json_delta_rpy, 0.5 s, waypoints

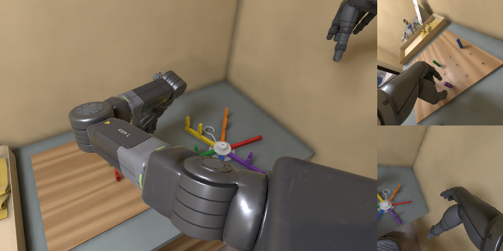R 435 45 506, -1 0 -100, 100 0 -1, 96, tips 15 -12 123, 21 106 124, 4 106 125, -13 107 122, -28 104 102. L 362 531 105, 1 0 -100, 71 -71 1, 17, tips 15 -24 124, 15 -70 125, 6 -43 74, -10 -40 66, -21 -39 59. Base. Camera -176 200 741, 69 21 -69, 33 -94 4

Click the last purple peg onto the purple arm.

{"right": {"position": {"x": 0.4, "y": -0.1, "z": -0.3}, "rotation": {"roll": 0.2, "pitch": -0.2, "yaw": 0.0}}, "left": {"position": {"x": -15.6, "y": 9.8, "z": -14.4}, "rotation": {"roll": -0.5, "pitch": 0.5, "yaw": 6.0}, "thumb": {"thumb_x": 0.3, "thumb_y": 0.0, "thumb_z": 0.0}, "index": {"index_x": -0.1, "index_y": 0.2, "index_z": 0.0}, "middle": {"middle_x": -0.2, "middle_y": -0.1, "middle_z": 0.1}, "ring": {"ring_x": -0.1, "ring_y": -0.3, "ring_z": -0.3}, "little": {"little_x": 0.3, "little_y": 0.0, "little_z": 0.1}}, "base": {"forward": 0.0, "left": -0.1, "turn_left": 0.0}}
